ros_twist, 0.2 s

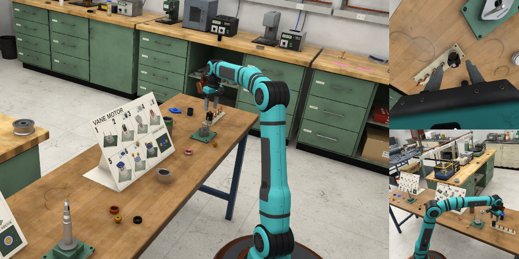R 459 -657 104, 0 0 -100, 64 77 0, 54. Camera 267 1308 924, 12 -89 -44, -98 -18 11

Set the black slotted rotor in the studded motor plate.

twist: {linear: {x: -0.001, y: -0.003, z: -0.102}, angular: {x: 0.00, y: 0.00, z: 0.00}}
gripper: {position: 0.054}
